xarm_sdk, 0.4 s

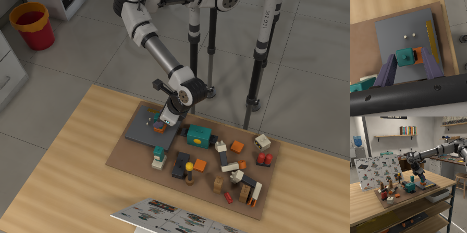R 714 -49 88, 0 -52 -86, -100 -1 1, 45. Base. Camera 1264 283 1025, -51 -26 -82, -39 92 -5
arm.set_servo_cartesian([714.4, -49.3, 88.2, 179.4, -31.1, -89.0])
arm.set_gripper_position(347)
base.move(0.0, 0.0, 0.0)

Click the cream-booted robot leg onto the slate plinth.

arm.set_servo_cartesian([732.8, -29.2, 126.7, 179.4, -22.8, -88.9])
base.move(0.0, -0.1, 0.0)
